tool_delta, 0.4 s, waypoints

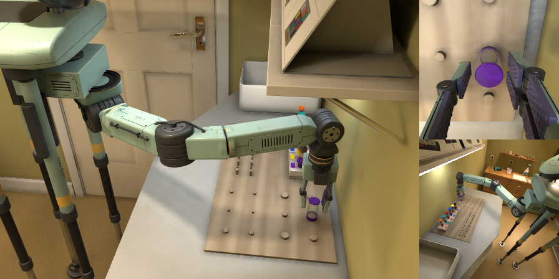R 265 798 832, 0 100 0, 99 0 -14, 44. Base. Camera 868, -2 57 82, 100 3 0

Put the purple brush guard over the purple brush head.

R500500504500500500476 B500500500
